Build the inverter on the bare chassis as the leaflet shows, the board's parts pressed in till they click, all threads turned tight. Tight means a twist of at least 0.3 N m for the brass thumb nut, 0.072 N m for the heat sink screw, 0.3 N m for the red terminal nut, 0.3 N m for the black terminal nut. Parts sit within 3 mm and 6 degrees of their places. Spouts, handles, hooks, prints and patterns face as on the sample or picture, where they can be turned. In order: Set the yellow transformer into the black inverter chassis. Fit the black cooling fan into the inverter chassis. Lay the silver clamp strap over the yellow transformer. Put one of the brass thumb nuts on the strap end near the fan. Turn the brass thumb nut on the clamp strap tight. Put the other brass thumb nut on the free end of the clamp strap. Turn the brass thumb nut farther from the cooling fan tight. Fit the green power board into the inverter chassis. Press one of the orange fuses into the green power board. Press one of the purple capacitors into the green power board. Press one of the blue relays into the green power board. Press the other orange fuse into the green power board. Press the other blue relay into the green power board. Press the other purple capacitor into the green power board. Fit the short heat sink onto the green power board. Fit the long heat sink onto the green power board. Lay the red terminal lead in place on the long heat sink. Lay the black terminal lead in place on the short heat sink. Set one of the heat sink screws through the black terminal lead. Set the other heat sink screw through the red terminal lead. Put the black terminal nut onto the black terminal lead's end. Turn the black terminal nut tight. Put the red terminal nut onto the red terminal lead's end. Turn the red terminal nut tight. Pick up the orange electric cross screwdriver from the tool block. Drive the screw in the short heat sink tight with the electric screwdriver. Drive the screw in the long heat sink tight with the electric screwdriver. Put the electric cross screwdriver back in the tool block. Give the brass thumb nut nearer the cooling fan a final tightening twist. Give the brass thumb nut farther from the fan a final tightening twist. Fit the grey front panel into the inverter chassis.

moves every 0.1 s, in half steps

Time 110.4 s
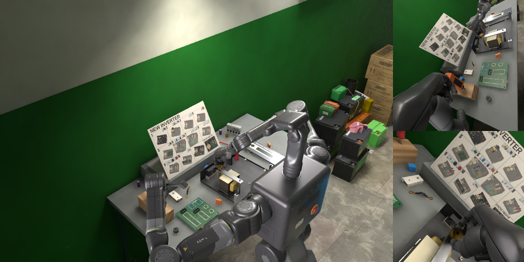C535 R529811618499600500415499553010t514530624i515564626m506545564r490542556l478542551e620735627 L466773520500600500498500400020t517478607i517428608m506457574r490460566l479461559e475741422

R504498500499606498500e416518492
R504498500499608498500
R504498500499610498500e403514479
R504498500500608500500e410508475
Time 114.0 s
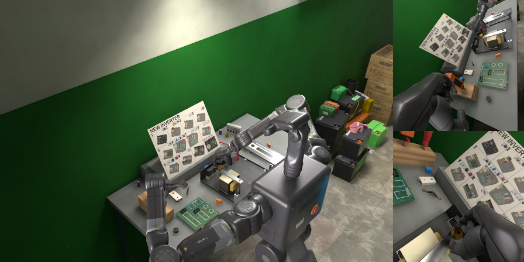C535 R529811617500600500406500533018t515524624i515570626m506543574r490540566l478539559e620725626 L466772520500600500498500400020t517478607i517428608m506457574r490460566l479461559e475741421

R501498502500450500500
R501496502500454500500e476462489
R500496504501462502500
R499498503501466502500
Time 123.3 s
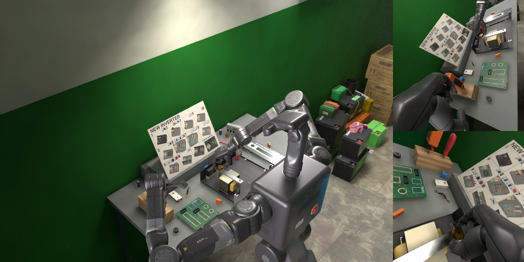C535 R530811617500600500400500504018t515524624i515570625m507543574r490540566l479540559e617718625 L466772520500600500498500400020t517478607i517428608m506457574r490460566l479461559e475741421

R499496503501464502500
R501498502501466502500e528548513
R503500501500466500500
R506500501500464500500
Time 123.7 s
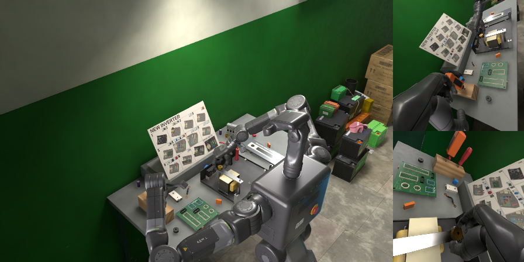C535 R529811618500600500402500479018t515524624i515570625m507543574r490540566l479540559e621726626 L466772520500600500498500400020t517478607i517428608m506457574r490460566l479461559e475741421

R503498501500460500500
R502498499500444500500
R502498499500430500500
R500500500500418500500
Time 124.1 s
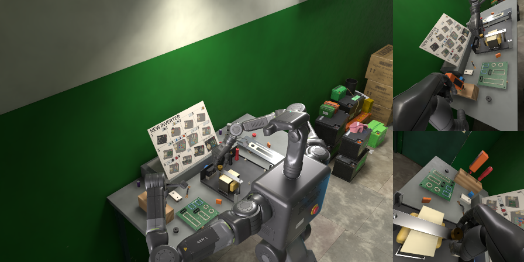C535 R530811618500600500416500446018t515524624i515570625m507543574r490540566l479540559e621738628 L466772520500600500498500400020t517478607i517428608m506457574r490460566l479461559e475741422

R500500500501404502500e430534495
R502500499501394502500
R502498499502392499500
R502498499502390499500e392512472
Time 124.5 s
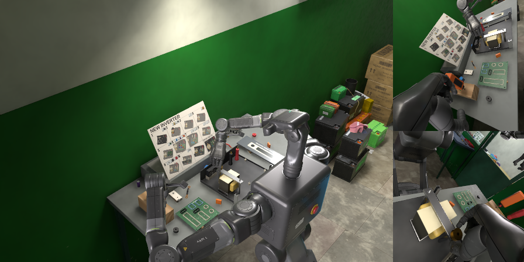C535 R529811618499600500485500401018t515524624i515570625m507543574r490540566l479540559e604744625 L466772520500600500498500400020t517478607i517428608m506457574r490460566l479461559e475740422

R503498501502392499500
R503498501502392499500e405494459
R504498500503392498500
R504496502504400500500
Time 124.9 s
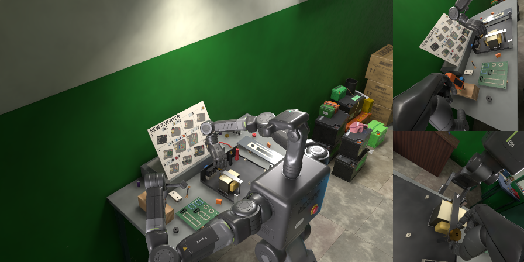C535 R529811617499600499560500420018t515524624i515570625m507543574r490540566l479540559e584744618 L466772520500600500498500400020t517478607i517428608m506457574r490460566l479461559e475740421

R504498502504422500500
R502498503502448499500
R504498502502476499500
hold
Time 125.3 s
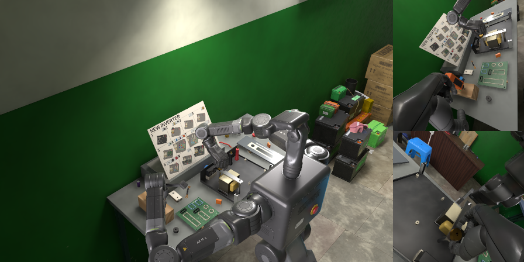C535 R529811618499600500582500443018t515524624i515570625m507543574r490540566l479540559e578744614 L466772520500600500498500400020t517478607i517428608m506457574r490460566l479461559e475740422

R503498501
hold
Rt500504500i500496500
hold
Rt500504500i500496500
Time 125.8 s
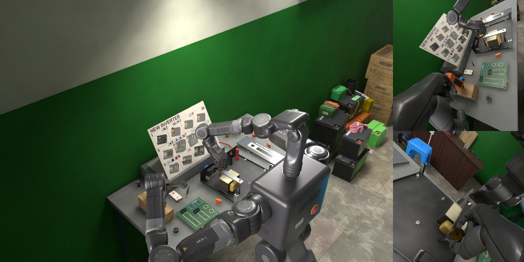C535 R529811618500600500582500442014t515526624i515567625m507543574r490540566l479540559e578744614 L466772520500600500498500400020t517478607i517428608m506457574r490460566l479461559e475740421

Rt500501500i500496500
R503500501500502500500t500499500i500496500
R503500501500504500500i500496500
R503498501500512500500t500503499i500498499e503496501
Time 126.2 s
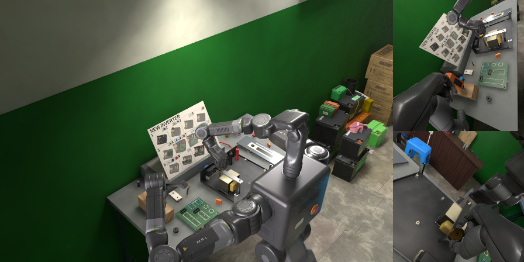C535 R529811618500600500581500441013t515526624i515564625m507543574r490540566l479540559e578744614 L466772520500600500498500400020t517478607i517428608m506457574r490460566l479461559e475740421

R503498501500530500500t500509498i501493498m500500498r500501498l500500499
R503498501498554501500t501515497i502487496m500500497r500500497l500500497
R503498501499584503500t502515496i502486495m500500497r500500497e547508529
R504498500501602502500i502485495m500500497r500500497
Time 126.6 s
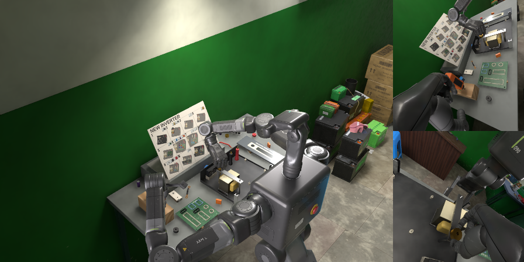C535 R529811618499600500552501415010t514529624i515564625m507544571r490540563l479540557e584745618 L466773520500600500498500400020t517478607i517428608m506457574r490460566l479461559e475740422

R504498500498610501500t502514496m500500497r500500497l501501498e590496540
R503498501498612501500m500500497r500500497l501501498
R503498501498612501500t503515496i502486496m500500497r500500497l501501498
R503498501499612503500m500500497r500501497l500500498e609484525
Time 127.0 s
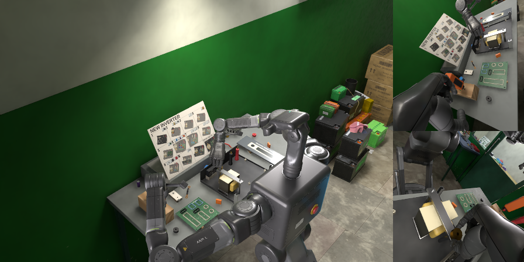C535 R529811618500600500473500404010t514529624i515563625m507544568r490540560l479541554e604744625 L466772520500600500498500400020t517478607i517428608m506457574r490460566l479461559e475740421

R504498500499612503500
R504498500498604501500t503514496m500500497r500501498l500500498
R504498500498588501500e557462504
R504500500501574502500
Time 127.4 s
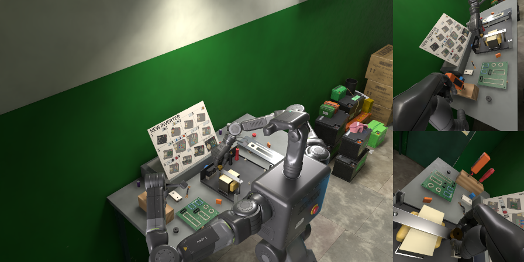C535 R529811618500600500418500443009t514529624i515564625m507544565r490541558l479541552e621738628 L466772520500600500498500400020t517478607i517428608m506457574r490460566l479461559e475740421

R504500500503566501500i503484495m499501499r499501499l500501499
R504498500501556502500e493434493
R504498500500548500500i502485495m500501499e485438491
R504500500500542500500i502484495r500501499e488462493
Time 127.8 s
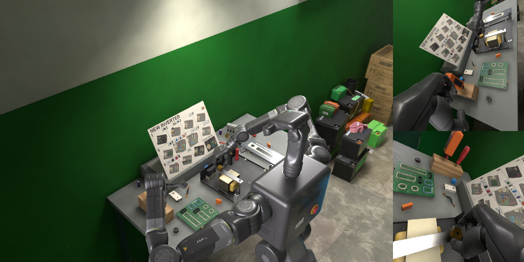C535 R529811618499600500401499485010t515530624i516564625m506545563r490542557l478542551e621725626 L466772520500600500498500400020t517478607i517428608m506457574r490460566l479461559e475740421

R505500497500542500500e502496499
R505500497500546500500e513532506
R505500497499562498500e518564510
R504500500500576500500
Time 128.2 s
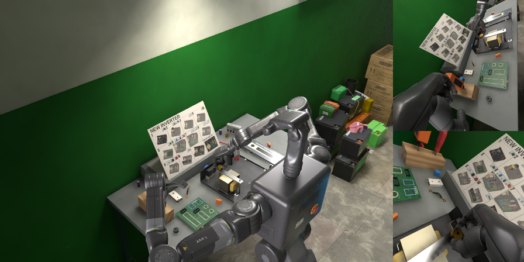C535 R529811618500600499403500525010t514530624i515565625m507545563r490543556l478542551e623730627 L466772520500600500498500400020t517478607i517428608m506457574r490460566l479461559e475740421

R504500500502588499500
R503498498502602499500
R503498498500610500500e420522494
R503500498500612500500
